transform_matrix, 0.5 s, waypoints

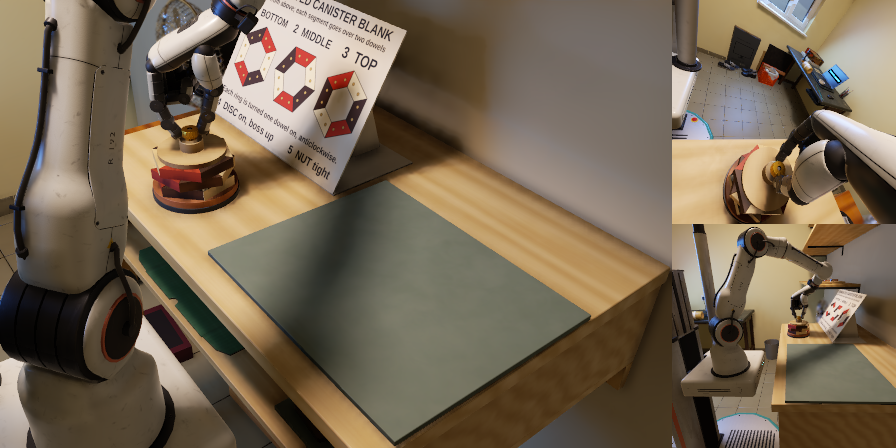R 383 378 125, -1 -1 -100, -81 59 0, 8, tips 15 45 177, 29 85 178, 9 63 99, -14 59 89, -30 57 80. Base. Camera -53 -600 661, 50 65 -57, 80 -60 2
matrix: -0.592 -0.805 -0.014 0.383 -0.805 0.593 -0.014 0.378 0.019 0.003 -1.000 0.125; gripper: 0.008; thumb: 0.015 0.045 0.177; index: 0.029 0.085 0.178; middle: 0.009 0.063 0.099; ring: -0.014 0.059 0.089; little: -0.030 0.057 0.080
base: 0.000 0.000 0.000

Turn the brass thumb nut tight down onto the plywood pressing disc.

matrix: -0.593 -0.805 -0.013 0.383 -0.805 0.593 -0.014 0.378 0.019 0.002 -1.000 0.125; gripper: 0.016; thumb: 0.024 0.038 0.177; index: 0.022 0.091 0.178; middle: 0.009 0.063 0.098; ring: -0.014 0.059 0.088; little: -0.030 0.058 0.080
